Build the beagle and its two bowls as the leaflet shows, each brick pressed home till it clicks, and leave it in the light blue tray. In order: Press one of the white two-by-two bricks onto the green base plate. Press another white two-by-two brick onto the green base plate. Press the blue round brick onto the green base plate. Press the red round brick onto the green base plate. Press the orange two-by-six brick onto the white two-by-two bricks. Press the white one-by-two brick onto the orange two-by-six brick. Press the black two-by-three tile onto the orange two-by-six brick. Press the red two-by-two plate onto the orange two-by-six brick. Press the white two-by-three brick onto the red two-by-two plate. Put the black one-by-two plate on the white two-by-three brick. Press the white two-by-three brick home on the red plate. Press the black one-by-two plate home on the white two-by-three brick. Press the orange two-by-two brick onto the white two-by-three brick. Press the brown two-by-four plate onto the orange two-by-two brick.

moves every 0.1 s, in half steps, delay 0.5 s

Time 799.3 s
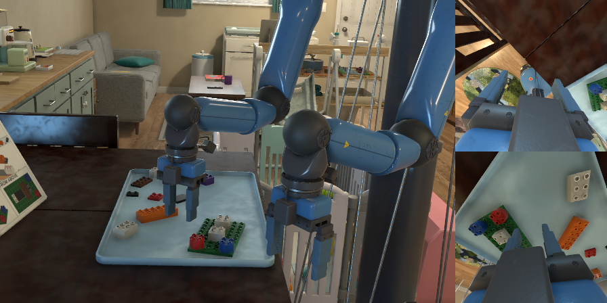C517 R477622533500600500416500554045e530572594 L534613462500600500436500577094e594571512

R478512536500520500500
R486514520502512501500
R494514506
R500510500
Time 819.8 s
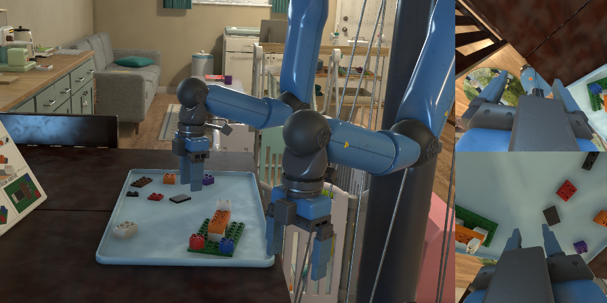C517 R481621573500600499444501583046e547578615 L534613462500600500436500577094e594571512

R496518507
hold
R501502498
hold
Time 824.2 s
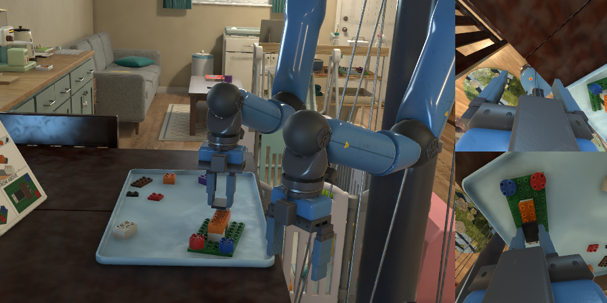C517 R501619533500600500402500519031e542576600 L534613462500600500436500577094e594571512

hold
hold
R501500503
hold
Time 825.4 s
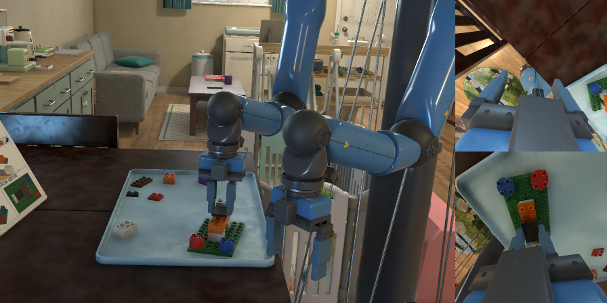C517 R501621534500600500402500519031e542576601 L534613462500600500436500577094e594571512

R500510500
R500516500
R500520500
R500524500
hold
R500522500
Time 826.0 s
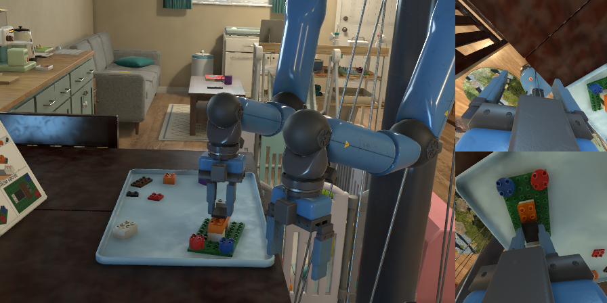C517 R501621534500600500402500519031e542576601 L534613462500600500436500577094e594571512

hold
hold
R500512500
R502502501500500500514
hold
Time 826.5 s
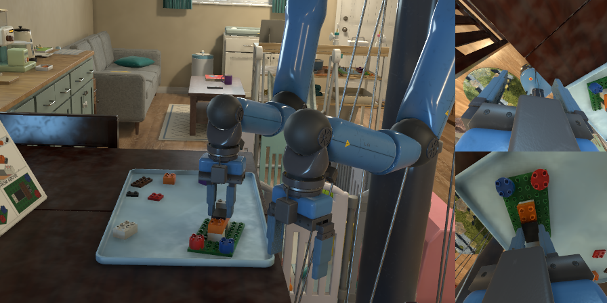C517 R501622534500600500402500519031e542576601 L534613463500600500436500577094e594571512

hold
R500500500
hold
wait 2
R500500500
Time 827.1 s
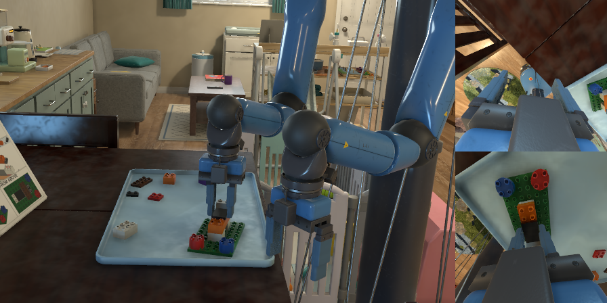C517 R501623534500600500402500519045e542576602 L534613462500600500436500577094e594571512

hold
R502498501
R502482501
R498466503
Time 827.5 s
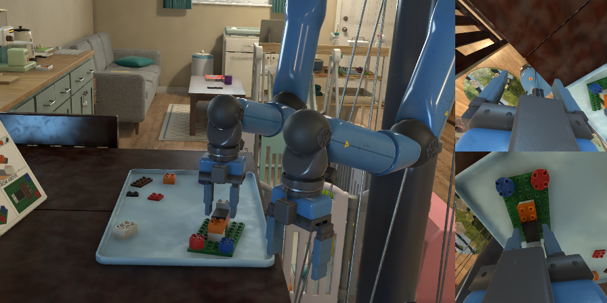C517 R501622534500600500402500519045e542576602 L534613462500600500436500577094e594571512

R484452516
R468450537500502500500
R450470556500504500500
R439496571501504498500
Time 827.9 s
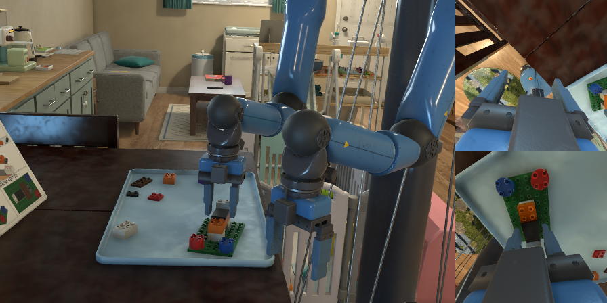C517 R501619534500600500402500519045e542576602 L534613462500600500436500577094e594571512

R436512576501504498500
R434520575502504501500
R434526575502504501500
R435528574502504501500
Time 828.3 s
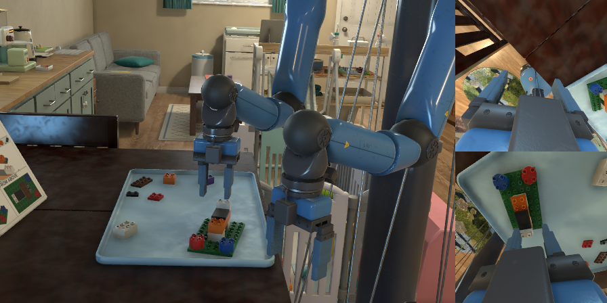C517 R495612541500600499402500521045e541576603 L534613462500600500436500577094e594571512

R435528574501504503500
R435530574501504503500
R440530569500504500500
R446526563500504500500
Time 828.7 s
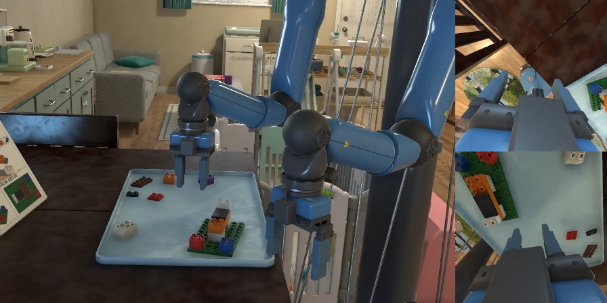C517 R480615558501600500403501524045e539577608 L534613462500600500436500577094e594571512

R455526550
R469526535501502503500
R483522518
R494518506
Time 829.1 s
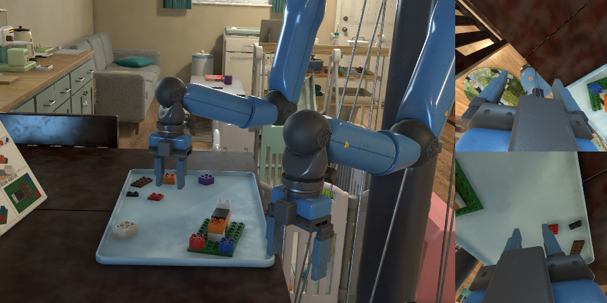C517 R465622575501600499404501527045e536576610 L534613462500600500436500577094e594571512

R499510502502500501500
hold
hold
hold
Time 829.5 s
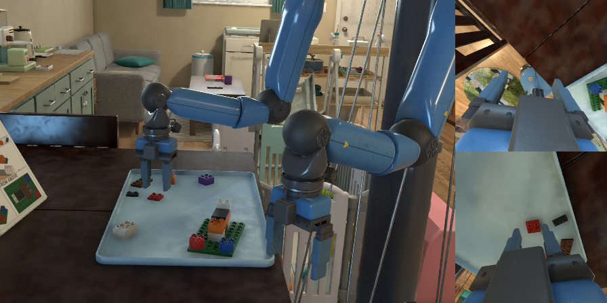C517 R459627582500600499404501528045e534576611 L534613462500600500436500577094e594571512

hold
R500508500
R500514500
R502516501
R502516501
R500512500
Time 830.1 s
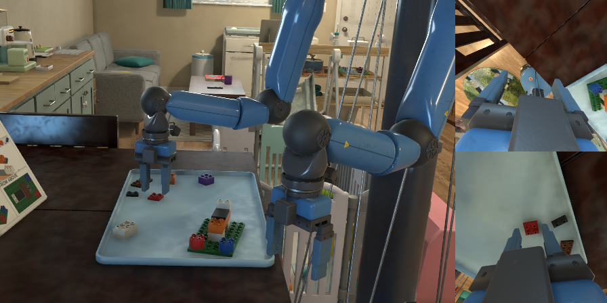C517 R459629582500600500404500528045e534576611 L534613462500600500436500577094e594571512

hold
R500502500
R500500500500500500488
hold
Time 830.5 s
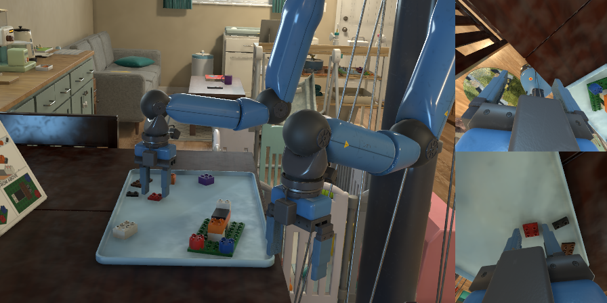C517 R459632582500600500404500528045e534576611 L534613462500600500436500577094e594571512

hold
hold
hold
hold
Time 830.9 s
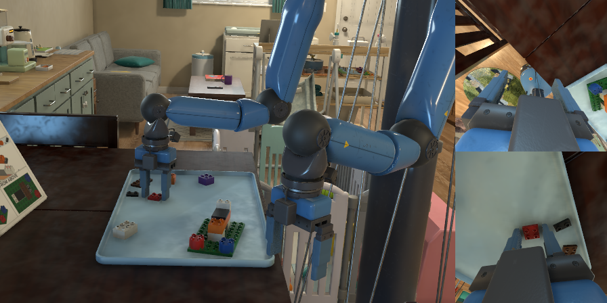C517 R459633582500600500404500528045e534576611 L534613462500600500436500577094e594571512

R500500500500500500486
hold
hold
hold
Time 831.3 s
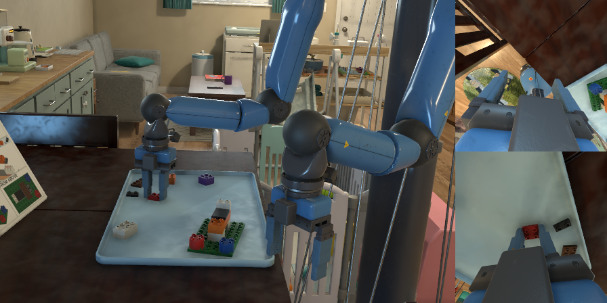C517 R459633582500600500404500528033e534576611 L534613462500600500436500577094e594571512

R504488489500500500490
R508478474
R515476449500498500500
R523478423
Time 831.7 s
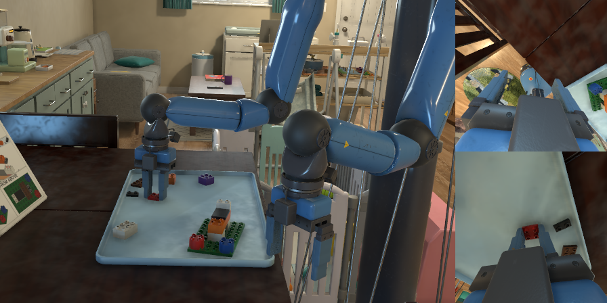C517 R459633582500600500404500528031e534576611 L534613462500600500436500577094e594571512

R532480410500496500500
R537478406
R543478407498496499500
R549478410
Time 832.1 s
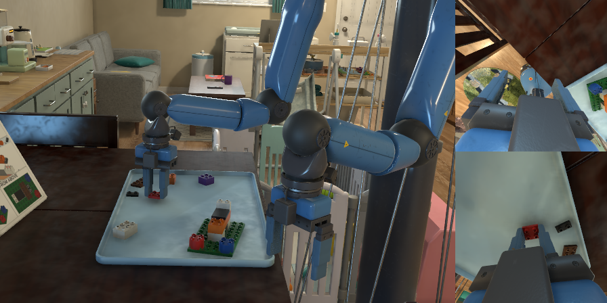C517 R462629574500600500404500527031e533576610 L534613462500600500436500577094e594571512

R554478413498496499500
R560476419498496499500
R566478425498496499500
R569478427500496500500
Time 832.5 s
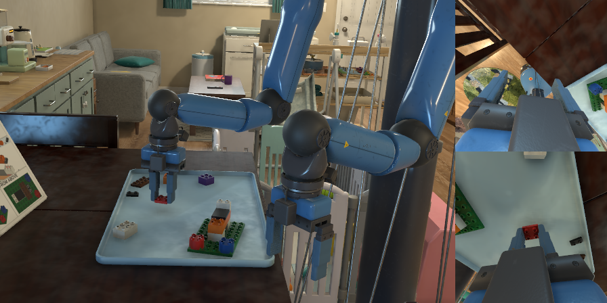C517 R470624553500600500403500525031e533575604 L534613462500600500436500577094e594571512

R570480434501496498500
R567486443499496497500
R556498458
R544508472500498500500
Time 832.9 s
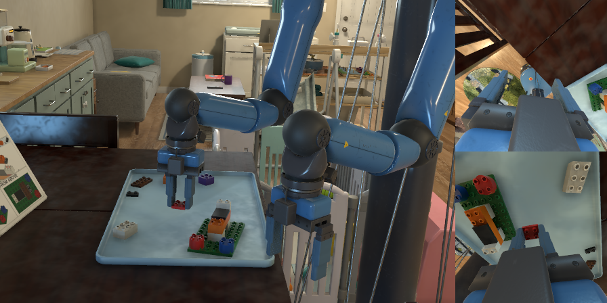C517 R484619536500600500402500522031e534574597 L534613462500600500436500577094e594571512

R524514486
R507516495
R500510500498500499500
R499504502
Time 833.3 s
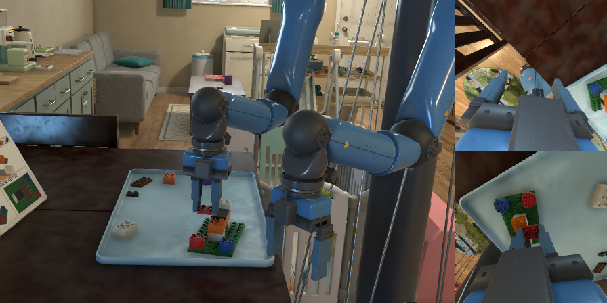C517 R496617525500600500402500520031e537573592 L534613462500600500436500577094e594571512

hold
R500500500
hold
hold
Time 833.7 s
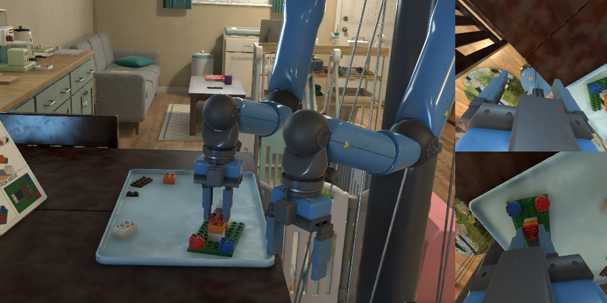C517 R499620523500600500402500519031e538573592 L534613462500600500436500577094e594571512

R501500503
R502500505
hold
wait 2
R500502500
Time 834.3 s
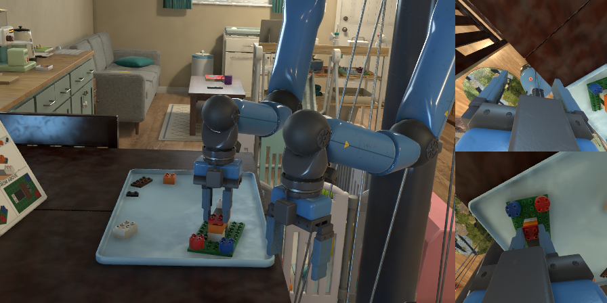C517 R499621523500600500402500519031e538573592 L534613462500600500436500577094e594571512

R500504500
R500506500
hold
hold
R500508500
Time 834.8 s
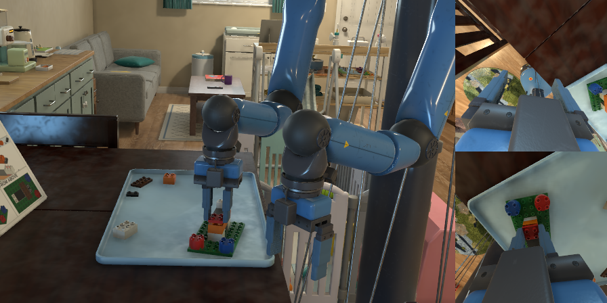C517 R499621524500600500402500519031e538573593 L534613462500600500436500577094e594571512

R502514501
R502516501
R500516500501500503500
R499516502
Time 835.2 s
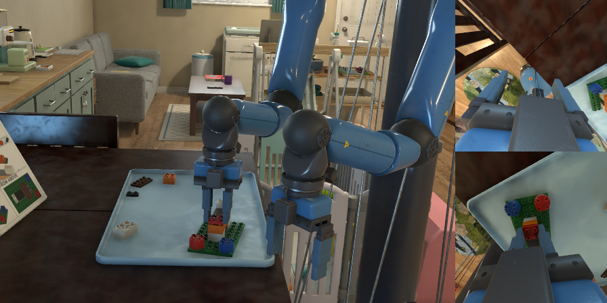C517 R499621524500600500402500519031e538573593 L534613462500600500436500577094e594571512

hold
hold
hold
R502508501
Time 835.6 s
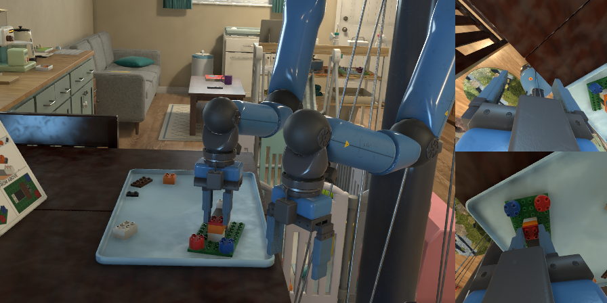C517 R499622524499600500402499519031e538573593 L534613462500600500436500577094e594571512

R502502501501500498514
hold
R502500501
hold
hold
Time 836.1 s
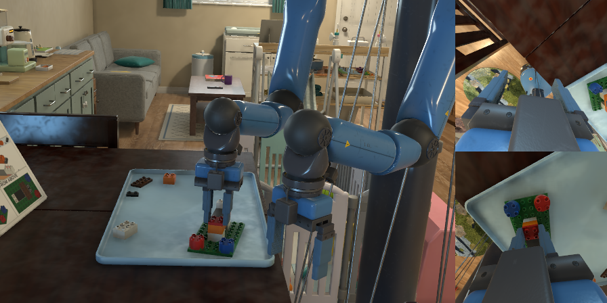C517 R499622524498600500402498519031e538573593 L534613462500600500436500577094e594571512

R499500502
hold
R500500500
hold
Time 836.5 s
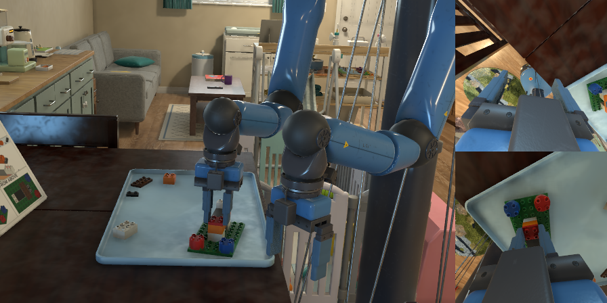C517 R500622524499600500402499519042e538573593 L534613462500600500436500577094e594571512

hold
R500482500
R492466502499500497500
R460466505499506497500
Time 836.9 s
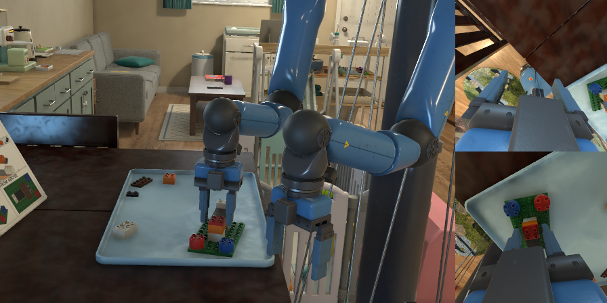C517 R499622524499600500402499519045e538573593 L534613462500600500436500577094e594571512

R425476510500512500500
R405494513500514500500
R396508512500516500500
R395516514500516500500
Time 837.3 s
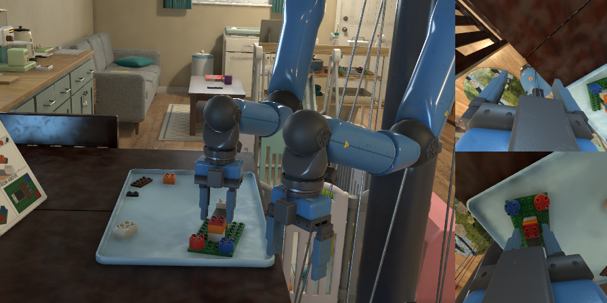C517 R499618524500600500402500519045e538573593 L534613462500600500436500577094e594571512

R397520515500516500500
R403520514499516502500
R410518513499514502500
R428520510501512503500
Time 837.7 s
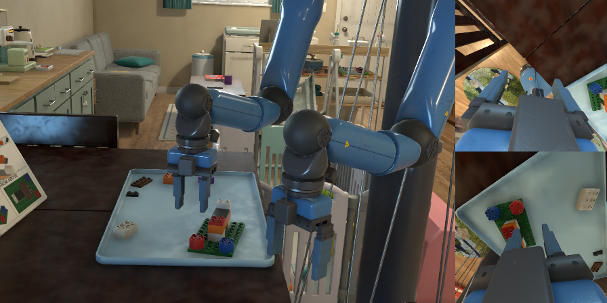C517 R480616526501600500404500530045e528570588 L534613462500600500436500577094e594571512

R446524506501508503500
R470522504499504502500
R490516501
R500508500
